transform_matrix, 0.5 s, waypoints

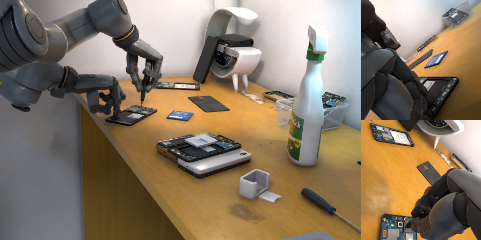R 552 -143 70, 1 0 -100, 100 -8 1, 0, tips 17 38 122, 24 54 124, 6 55 124, -14 43 56. L 464 -154 16, 46 -13 -88, -85 23 -48, 0, tips 23 -44 81, 23 -39 120, 6 -44 75, -13 -40 67. Base. Camera -174 -1048 377, 65 68 -32, 73 -68 4
right matrix: 0.077 0.997 0.007 0.552 0.997 -0.077 0.005 -0.143 0.005 0.007 -1.000 0.070; gripper: 0.000; thumb: 0.017 0.038 0.122; index: 0.024 0.054 0.124; middle: 0.006 0.055 0.124; ring: -0.014 0.043 0.056
left matrix: -0.261 -0.847 0.464 0.464 -0.965 0.226 -0.130 -0.154 0.005 -0.482 -0.876 0.016; gripper: 0.000; thumb: 0.023 -0.044 0.081; index: 0.023 -0.039 0.120; middle: 0.006 -0.044 0.075; ring: -0.013 -0.040 0.067
base: 0.000 0.000 0.000

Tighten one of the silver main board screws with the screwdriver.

right matrix: -0.653 0.757 0.005 0.554 0.757 0.653 0.004 -0.141 0.000 0.006 -1.000 0.074; thumb: 0.018 0.058 0.115; index: 0.024 0.047 0.121; middle: 0.006 0.041 0.116
left matrix: -0.260 -0.849 0.460 0.465 -0.966 0.229 -0.122 -0.152 -0.002 -0.476 -0.879 0.009; thumb: 0.023 -0.044 0.080; index: 0.023 -0.036 0.118; middle: 0.006 -0.044 0.076
